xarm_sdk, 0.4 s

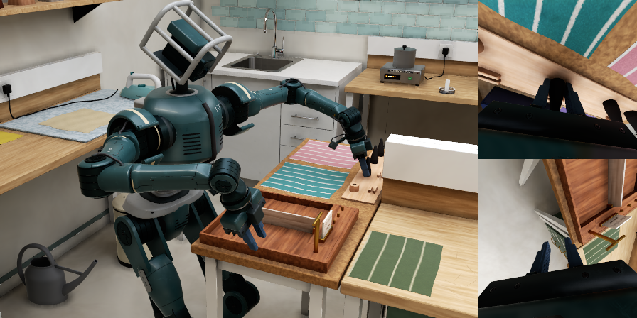R 524 -248 1004, 9 43 -90, -10 90 42, 29. L 416 515 906, 29 17 -94, -50 87 0, 29. Base. Camera 1212 -1123 1642, -60 71 -36, 76 65 0
right.set_servo_cartesian([524.4, -247.6, 1004.3, 155.0, 6.8, -177.0])
right.set_gripper_position(225)
left.set_servo_cartesian([416.5, 514.9, 906.0, -179.9, 19.7, -150.2])
left.set_gripper_position(223)
base.move(0.0, 0.0, 0.0)

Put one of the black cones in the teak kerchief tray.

right.set_servo_cartesian([524.2, -247.6, 1004.3, 155.0, 6.8, -177.0])
left.set_servo_cartesian([429.4, 470.9, 944.7, -179.8, 19.7, -156.4])
left.set_gripper_position(4)
base.move(-0.1, 0.0, 0.0)
